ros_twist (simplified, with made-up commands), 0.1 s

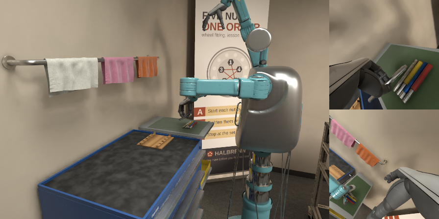R 338 -78 1595, 0 0 -100, 100 0 0, 96, tips 15 -12 123, 21 106 124, 4 106 125. L 477 7 1047, 0 0 -100, -98 19 0, 9, tips 16 -34 124, 21 -58 125, 4 -58 126. Base. Camera -27 1288 1439, 44 -86 -24, -89 -46 -1

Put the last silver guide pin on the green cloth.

right_twist: {linear: {x: 0.000, y: 0.000, z: 0.000}, angular: {x: 0.00, y: 0.00, z: 0.00}}
right_gripper: {position: 0.096}
right_thumb: {thumb_x: 0.000, thumb_y: 0.000, thumb_z: 0.000}
right_index: {index_x: 0.000, index_y: 0.000, index_z: 0.000}
right_middle: {middle_x: 0.000, middle_y: 0.000, middle_z: 0.000}
left_twist: {linear: {x: -0.023, y: -0.135, z: -0.022}, angular: {x: 0.01, y: 0.04, z: 0.57}}
left_gripper: {position: 0.000}
left_thumb: {thumb_x: 0.000, thumb_y: 0.000, thumb_z: 0.000}
left_index: {index_x: 0.000, index_y: 0.000, index_z: 0.000}
left_middle: {middle_x: 0.000, middle_y: 0.000, middle_z: 0.000}
cmd_vel: {linear: {x: 0.000, y: 0.000}, angular: {z: 0.00}}
